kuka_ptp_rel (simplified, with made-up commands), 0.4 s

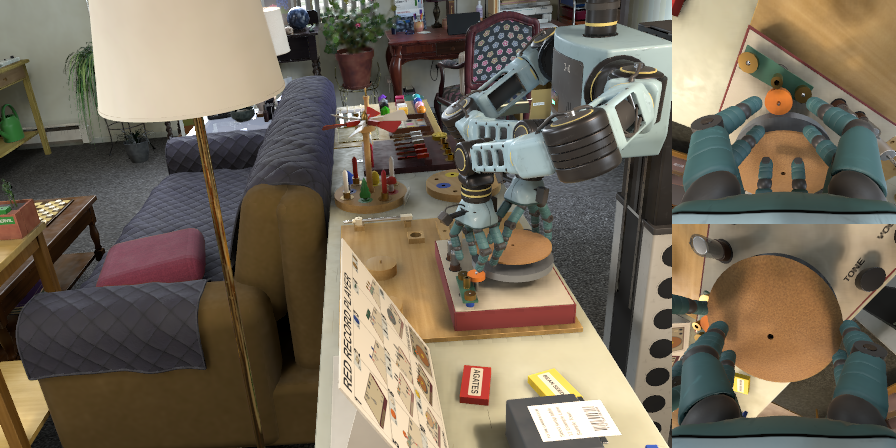R joints 60 -7 -92 107 -127 99 81, 239 133 147, 13 7 -99, -86 -49 -15, 112, tips 19 -66 131, 19 66 131, -19 65 131, -19 -66 131. L joints 93 59 -115 131 -104 72 14, 342 190 137, 0 0 -100, 49 -87 0, 45, tips 18 31 131, 19 -30 131, -19 -31 131, -19 31 132. Torso joints 752. Base. Camera 555 1353 772, 6 -91 -42, -100 -2 -10

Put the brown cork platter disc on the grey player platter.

R: PTP_REL {A1 -0.42, A2 0.17, A3 -0.92, A4 -0.76, A5 -0.70, A6 -1.12, A7 -0.28}
R: GRIP(100.7)
L: PTP_REL {A1 -1.08, A2 -0.48, A3 -0.56, A4 -0.56, A5 -1.54, A6 -0.89, A7 0.37}
L: GRIP(45.4)
